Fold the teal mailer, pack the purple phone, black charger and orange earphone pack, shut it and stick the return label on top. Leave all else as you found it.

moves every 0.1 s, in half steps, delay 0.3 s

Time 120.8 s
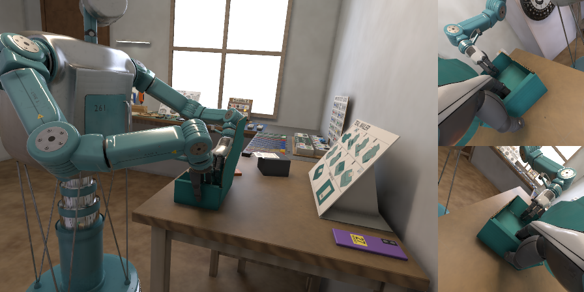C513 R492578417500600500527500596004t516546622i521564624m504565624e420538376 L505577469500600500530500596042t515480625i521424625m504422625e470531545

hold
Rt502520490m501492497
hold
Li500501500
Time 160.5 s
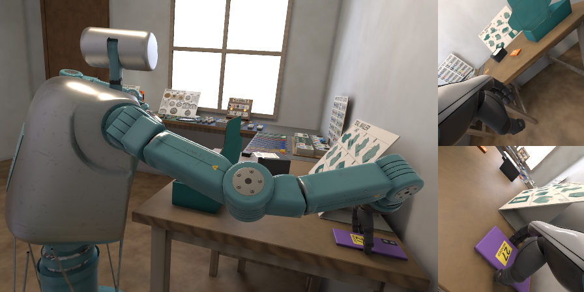C513 R595583387512599497527500596070t515505624i521590626m504590625e517547361 L427567545505600499402505516046t515484624i521423626m504422625e331508546

Rt502528497i500484500m500490499
Rt502528496i500482499m500488499
hold
hold
hold
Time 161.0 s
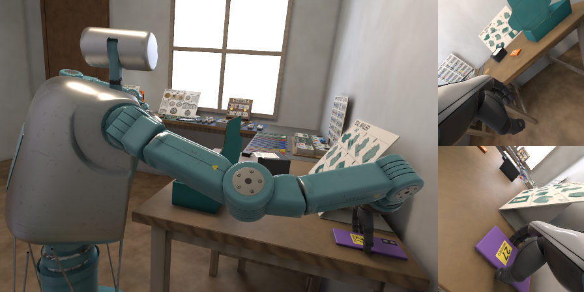C513 R595583387512599496527500596066t515509625i521590625m504590625e517547361 L427567545505600499402505516046t515484624i521423626m504422625e331508546

R496484499
R488466498
R462456495t502528495i499481499m500488499
R435458495t501521495i500484498m500488499
R434468497t500513496i500487497m500488499e447472419
R454482499t498489504i501501501m500499501
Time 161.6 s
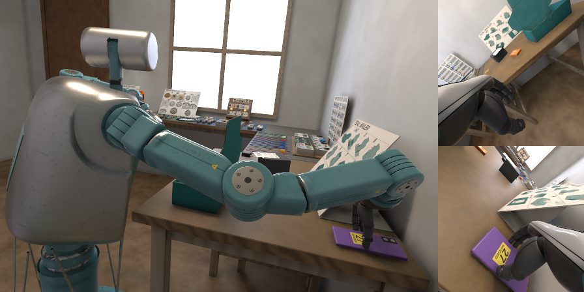C513 R591577387512599496527500596027t517534621i521573625m504579624e515546357 L427567545505600499402505516046t515484624i521423626m504422625e331508546

R481494500502500501500t498487506i500501502m500498502
Rt499490505m500498501
Rt500499502i500497501
Rt500504500i500496500m500495500
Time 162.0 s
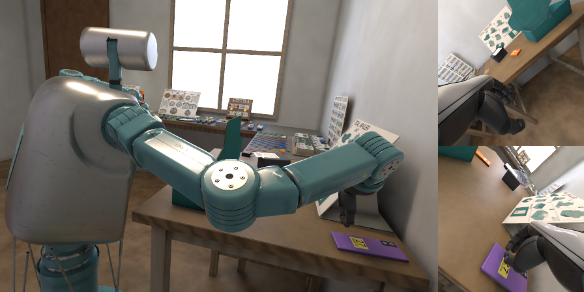C513 R582572386512599496527500596016t516537621i521566624m504571624e507541345 L427567545505600499402505516046t515484624i521423626m504422625e331508546

Rt500505500i500495500m500496500
Rt500505500i500495500m500496500
Rt500504500i500495500m500495500
Rt500504500i500495500
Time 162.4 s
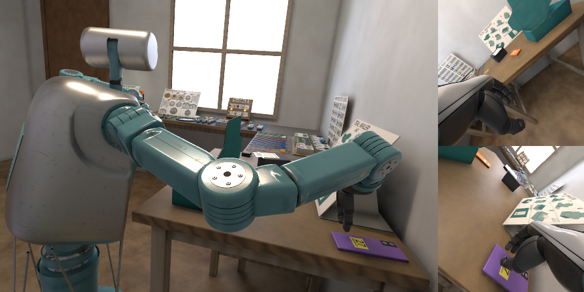C513 R582572386512599497527500596015t515535624i521562625m504566625e507541345 L427567545505600499402505516046t515484624i521423626m504422625e331508546

Rt500504500i500495500m500495500
Rt500504500i500495500m500495500
Rt500504500i500494500m500495500
R505502497t500491500i500507500m500503500
